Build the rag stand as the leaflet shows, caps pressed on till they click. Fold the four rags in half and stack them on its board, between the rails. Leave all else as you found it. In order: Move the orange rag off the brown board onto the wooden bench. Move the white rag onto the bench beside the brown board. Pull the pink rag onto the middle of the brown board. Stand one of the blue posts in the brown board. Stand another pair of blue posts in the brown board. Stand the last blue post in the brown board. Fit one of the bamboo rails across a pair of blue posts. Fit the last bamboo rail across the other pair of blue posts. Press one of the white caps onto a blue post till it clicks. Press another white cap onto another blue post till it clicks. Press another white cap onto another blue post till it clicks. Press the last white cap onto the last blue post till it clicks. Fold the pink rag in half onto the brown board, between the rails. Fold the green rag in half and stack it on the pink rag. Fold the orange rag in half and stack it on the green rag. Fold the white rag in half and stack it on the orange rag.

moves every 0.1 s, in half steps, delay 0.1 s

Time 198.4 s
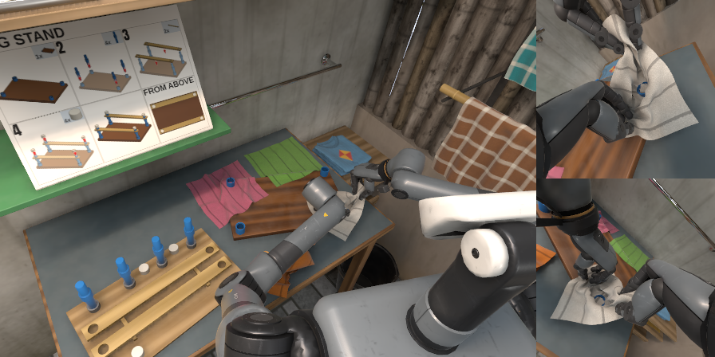C545 R585703438500600500435500576000t518528622i523544623m506543622r487547621e670644363 L562724434501600501458501409007t516466623i524444624m506442624r487448621e497686341

R502490506
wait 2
R502486506
R502484506
R500482506
R500480506
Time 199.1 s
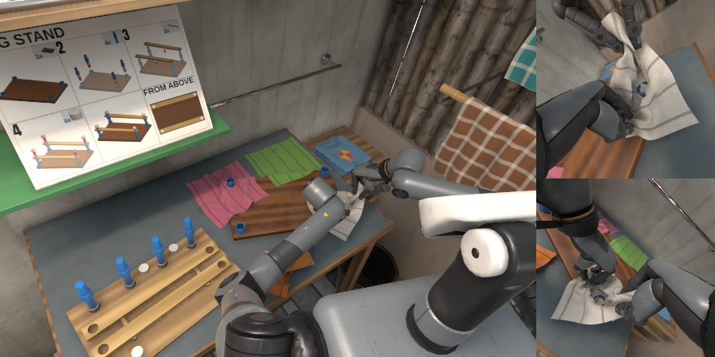C545 R585703438500600500435500576000t518528622i523544623m506543622r487547621e670643363 L562724434501600501458501409007t516466623i524444624m506442624r487448621e497686341

hold
hold
hold
hold
